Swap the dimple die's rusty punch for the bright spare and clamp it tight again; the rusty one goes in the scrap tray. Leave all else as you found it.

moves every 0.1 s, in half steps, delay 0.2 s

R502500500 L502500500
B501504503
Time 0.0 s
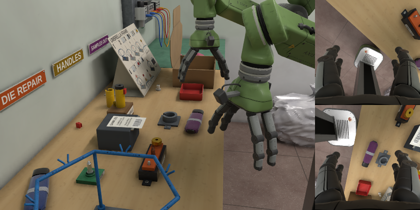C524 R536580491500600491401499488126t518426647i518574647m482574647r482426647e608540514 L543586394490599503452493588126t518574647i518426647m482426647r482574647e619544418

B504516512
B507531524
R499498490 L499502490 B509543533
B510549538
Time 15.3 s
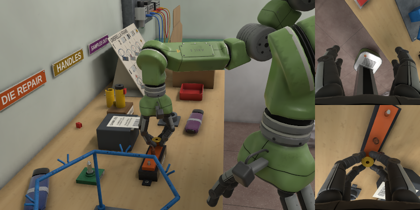C524 R497616451501600501402501482004t518490646i518510646m482512646r482488646e572548470 L536586337490600501437493578126t518574647i518426647m482426647r482574647e607544373

R502498501498424500500r500502500
R502498500498402500500
R502498500500392500500m500499500r500501500
R502500500500390500500t500500501
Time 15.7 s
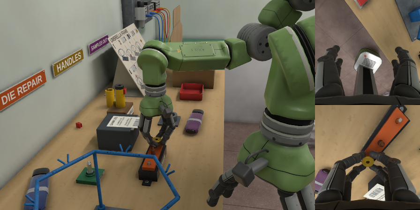C524 R498616451500600501409501458007t518489646i518512647m482511647r482488647e572548470 L536586337490600501437493578126t518574647i518426647m482426647r482574647e607544373

R502500500500390500500i500498500
R502498500500390500500r500501499
R502498500500390500500
R502500501500390500500
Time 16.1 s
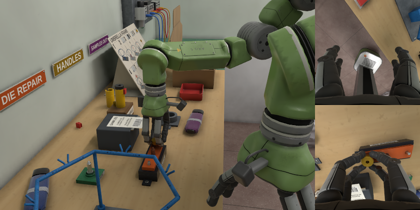C524 R497616451500600500466500406007t518489647i518512647m482510647r482489647e572547470 L536586337490600501437493578126t518574647i518426647m482426647r482574647e607544373

R502500501500390500500t500501499m500501500
R502500501500390500500
R502498500500388500500
R502498500500388500500
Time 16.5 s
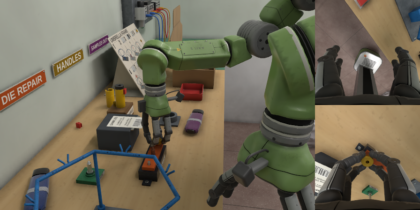C524 R497616451500600500546500411007t519489647i518511647m482510647r482489647e572546470 L536586337490600501437493578126t518574647i518426647m482426647r482574647e607544373

R502498501500390500500i500498499m500501500r500502499
R502498501500390500500m500501500
R502498500500390500500
R502498500500390500500m500501500
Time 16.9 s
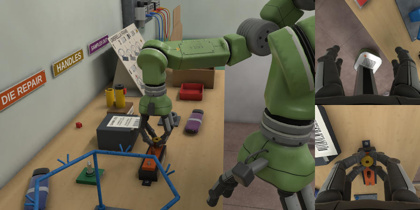C524 R497616451501600500599499483007t519489647i518511647m482510647r482488647e571544470 L536586337490600501437493578126t518574647i518426647m482426647r482574647e607544373

R502498501500390500500
R502498501498390500500
R502498500498390500500
R502498500500390500500t499501499
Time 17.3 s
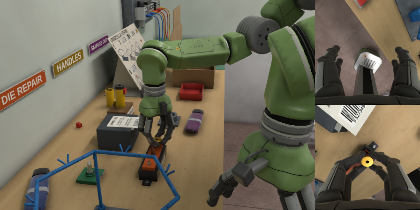C524 R497616451501600500580499560006t519489647i518511647m482511646r482489646e571543470 L536586337490600501437493578126t518574647i518426647m482426647r482574647e607544373

R502498500500390500500
R502498500500390500500
R502498500500390500500
R502498501498392500500i500498499
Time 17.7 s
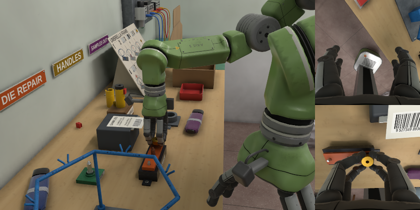C524 R497616451501600500520499598006t518489646i518511647m482512647r482489646e571541470 L536586337490600501437493578126t518574647i518426647m482426647r482574647e607544373

R502498501498410500500t500501500m500499500r500502500
R502498501500436500500
R502498500500466500500
R502498500500488500500
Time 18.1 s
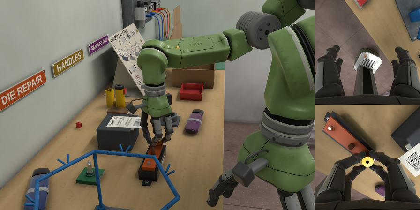C524 R497616451501600500439500579006t518489646i518511647m482512647r482489646e571540470 L536586337490600501437493578126t518574647i518426647m482426647r482574647e607544373

Ri500497499m500498500
hold
Rt500497501i500500499m500501500r500498500
R502498501500504500500t500491500i500506499m500507499r500492499
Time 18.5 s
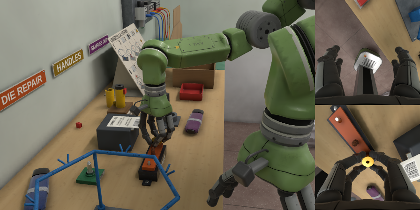C524 R497616451501600500427500569006t518490646i518512647m482512647r482490647e571539470 L536586337490600501437493578126t518574647i518426647m482426647r482574647e607544373

R502500501500512500500t500490500i500507499m500508499r500491499
R502500501500528500500t500494500i500507500r500493500
R500498500500550500500t500499500i500503501m500503500r500497501
R500498502500576500500t500501500m500500501
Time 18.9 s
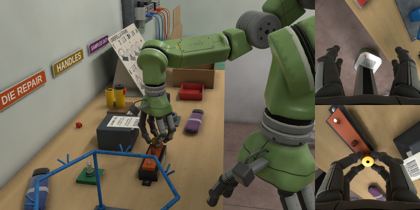C524 R498616451501600500432500573020t518481646i518517646m482518646r482483646e571539470 L536586337490600501437493578126t518574647i518426647m482426647r482574647e607544373

R502498501500598502500m500499500
R502500500500608502500m500499500r500501500
R502500500500610500500
R502498501500610500500
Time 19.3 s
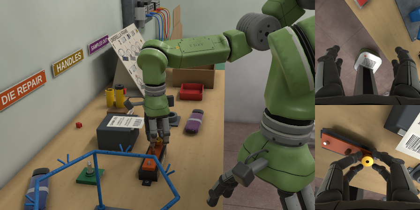C524 R498616451501600500486500599022t518481647i518519647m482519647r482481647e571541470 L536586337490600501437493578126t518574647i518426647m482426647r482574647e607544373

R500498502500608500500
R502498500500608500500
R502500500500610500500
R500498500500610502500
